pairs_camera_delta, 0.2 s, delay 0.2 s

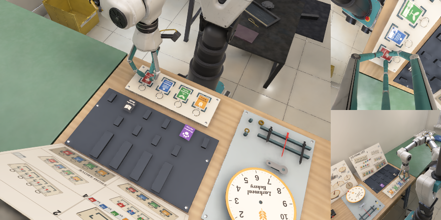R -58 -123 776, -4 50 87, -47 76 -46, 22, tips 0 -17 200, 14 8 200, -16 9 199. Camera 644, 4 -50 -87

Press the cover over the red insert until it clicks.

grip=-10 thumb thumb_x=+0 thumb_y=+5 thumb_z=+0 index index_x=-4 index_y=-3 index_z=+0 middle middle_x=+5 middle_y=-2 middle_z=+0
